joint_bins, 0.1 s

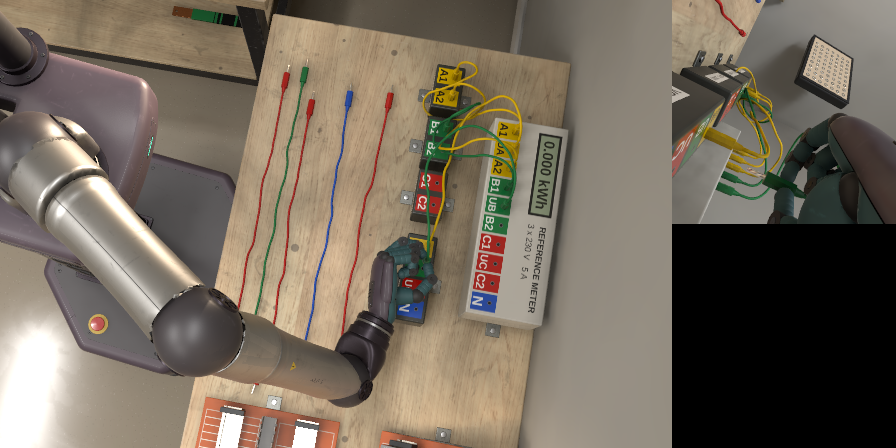R joints 28 73 13 80 -109 -80 -51, 607 61 144, 74 65 -16, -65 76 8, 0, tips 17 37 105, 19 56 107, 6 45 63, -10 43 56, -22 42 50. Torso joints 794. Base. Camera 540 -175 1435, -7 19 -98, 96 28 -2

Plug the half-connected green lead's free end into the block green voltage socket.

128 128 128 128 128 128 128 0 128 128 128 128 128 128 128 128 128 128 128 128 128 128 128 128 128 128 128
